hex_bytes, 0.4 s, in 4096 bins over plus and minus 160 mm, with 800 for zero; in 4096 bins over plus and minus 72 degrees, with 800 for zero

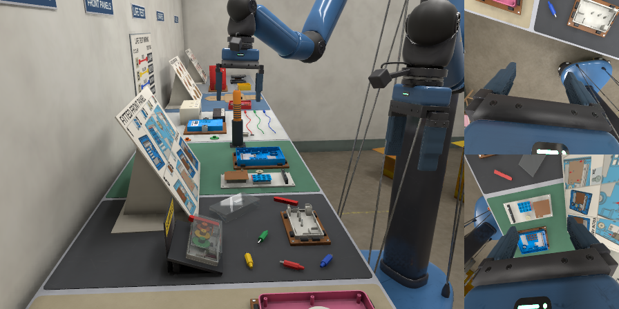R 14 173 983, -5 100 -7, -100 -6 -3, 94. L 310 220 617, -7 99 -9, -12 8 99, 94. Base. Camera 1227, -1 32 95, 100 2 0

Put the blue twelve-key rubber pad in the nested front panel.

7EF7869407687DA67F7788008008008008008000007FE7FC7FF
